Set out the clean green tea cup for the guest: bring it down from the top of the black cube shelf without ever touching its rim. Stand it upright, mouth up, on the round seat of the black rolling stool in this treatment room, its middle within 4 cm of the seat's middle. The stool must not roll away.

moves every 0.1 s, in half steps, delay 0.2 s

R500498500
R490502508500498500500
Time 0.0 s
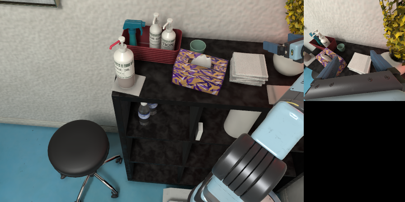C556 R612661423468550581593499537094e552634297

R470508522498494500500
R447514539496488499500
R429520555495484497500
R417526570491482494500
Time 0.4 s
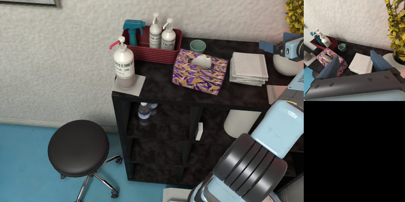C556 R608662426466551579592499540094e553634297

R414530576490478491500
R417534581491476487500
R420540581492472484500
R423546580492468484500
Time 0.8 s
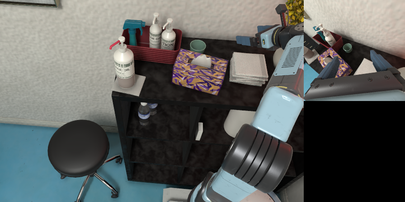C556 R592667438458556571586498551094e557633303

R426554575493466486500
R426562568494464490500
R427570563493462494500
R436576552492462498500
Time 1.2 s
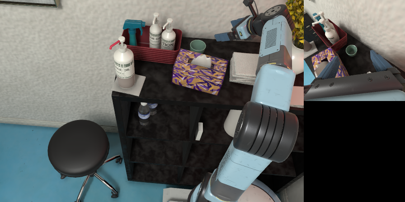C556 R573679457450567555569492572094e565632318

R447574541491464502500
R460562527491470504500e533514576
R473548516493478504500
R488526507497488505500
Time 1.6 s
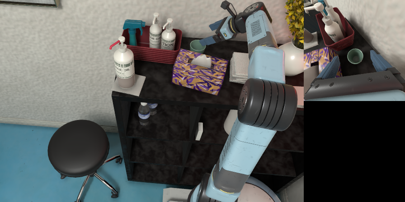C556 R560695467438570535547497588094e572634338

R493510502
R500498500500498500500
hold
R500498500
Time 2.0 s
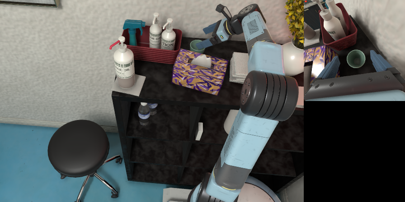C556 R557701469434569529540500592094e575636346

R500508500
R502526500
R501546502
R500560500
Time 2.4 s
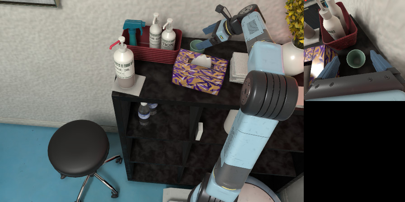C556 R557702469434569528539500592094e575636346

R500564500
R502558500
R502546500
R502534500
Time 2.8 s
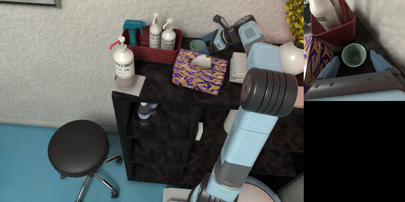C556 R557715469434569528539500592094e577637349

R500520498
hold
hold
R500498500500500500460
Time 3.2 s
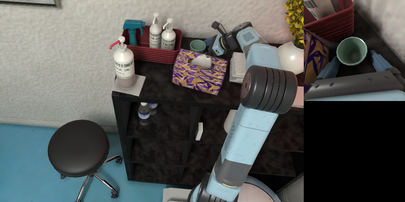C556 R557722469434569528539500592094e578637352

R500498500500500500460
R500498500500500500460
hold
hold
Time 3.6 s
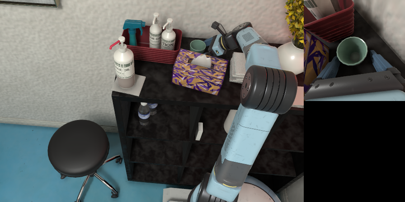C556 R557722469434569528539500592094e578637352

hold
hold
R502498500500500500460
R502498500500500500460
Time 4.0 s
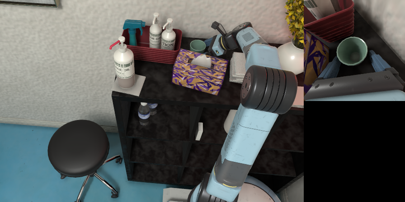C556 R557722469434569528539500592084e578637352

R500498500500500500460
R500498500500500500460
R500498500500500500490
R500498500500500500490
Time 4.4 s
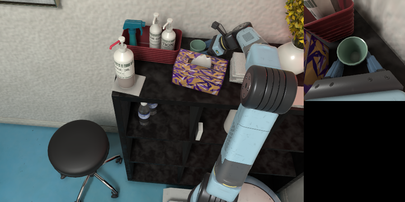C556 R557722469434569528539500592065e578637352

R500498500500500500490
hold
hold
hold
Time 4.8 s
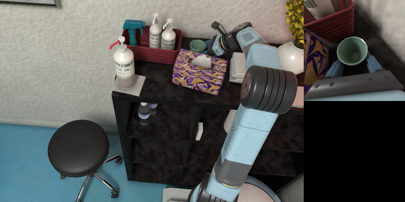C556 R557722469434569528539500592064e578637352

hold
hold
hold
R502496500
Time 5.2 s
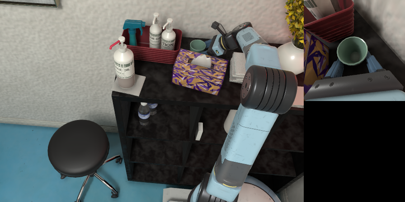C556 R557722469434569528539500592064e578637352

hold
hold
R500494500
R500478500
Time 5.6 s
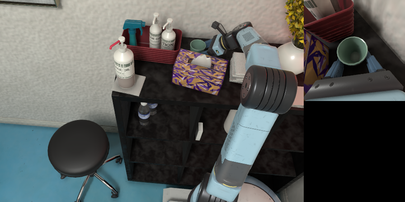C556 R557722469434570528539500592064e578637352

R500460500
R500438498
R500424498
R500414500
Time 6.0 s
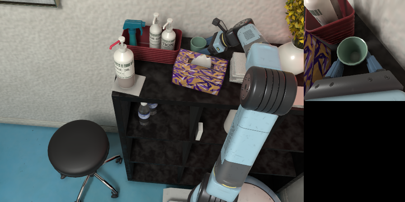C556 R557716469434570528539500592064e577637351

R500414502
R500422500
R502438500
R502464500
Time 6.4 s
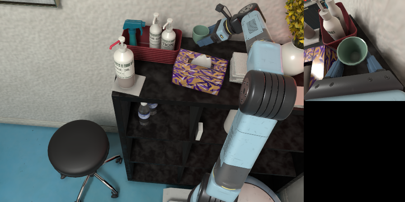C556 R557699469434570528539500592064e575636346

hold
hold
hold
R496474493
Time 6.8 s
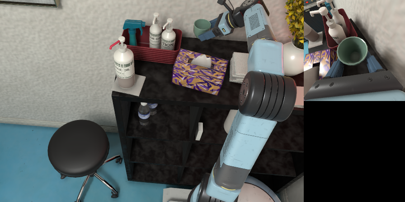C556 R557693469434570528539500592064e574635345

R486448480500496500500
R466426455500488500500
R446422433500480500500
R431426413500476500500
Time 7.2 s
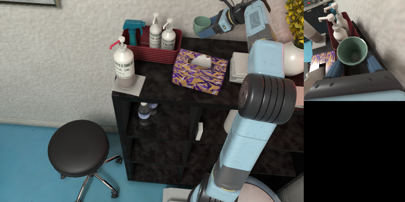C556 R555686466433570527537500593064e573635343

R422442405500476502500
R416460397500474502500
R412478396500474500500
R410498396500476500500e469496426
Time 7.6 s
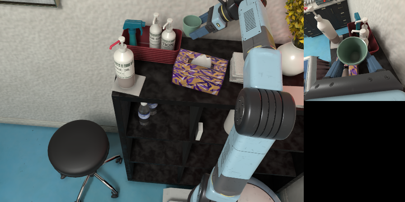C556 R540672448430569516521499598064e568632330

R410514398498480500500e467500426
R412532404498482500500e470502429
R413548409500484502500
R416560416500488502500
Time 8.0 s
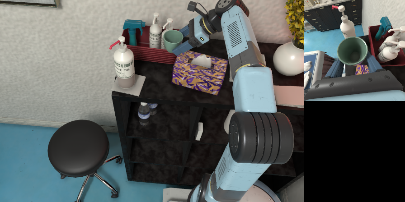C556 R523672428428570505507500600064e561632314

R419570420500490500500
R421578427500492500500
R422582432500494500500e489506462
R423586436500494500500e490506473
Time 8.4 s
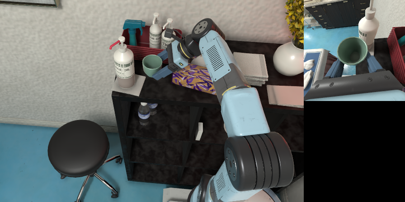C556 R503687408428569498496500600064e557633301

R424590440e496504485
R425592445500498500500e501500496
R424592449500498500500e503498511
R423594454e506496528
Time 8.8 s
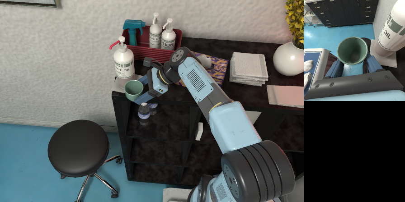C556 R486707394428569495493500600064e556634295

R420594456e507492547
R417594461e508492568
R416594465
R410592472500502500500
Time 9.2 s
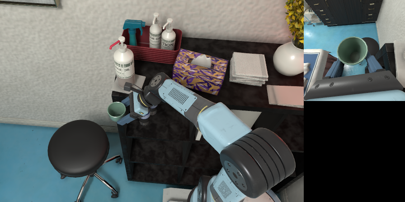C556 R469728384428570494492500600064e557633300

R407586475500504500500
R405578483
R406568489500504502500
R405560500500504502500e466538658
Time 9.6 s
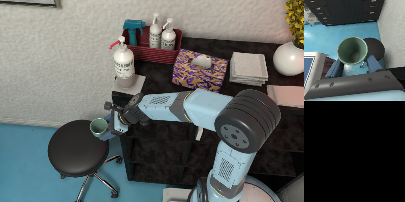C556 R450748378429570495493500600064e557632325

R406552504501504502500
R411546511500504502500
R419540513500504500500
R423534518500506500500
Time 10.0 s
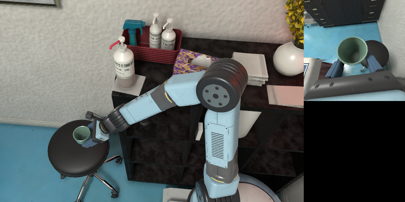C556 R430761377428569497496500600064e549639357

R423532522502506500500
R413538534501508502500
R405544545500510502500
R404554557500512500500
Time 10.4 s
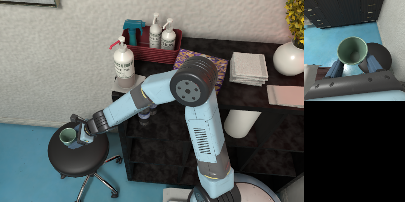C556 R413770380428570499499500600064e533647366

R411566569502514500500
R428582575501518502500e390564504
R451594581501520502500e395568501
R479606579501518502500e402570499
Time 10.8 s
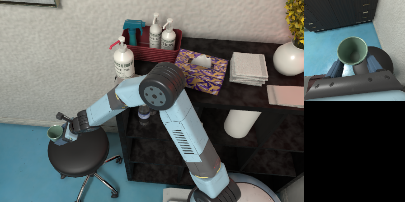C556 R393783392429570505508500600064e511658370

R495614571502516500500e409574501
R508620562502516500500e417578504
R516622553502514500500e423584510
R520620544501510502500
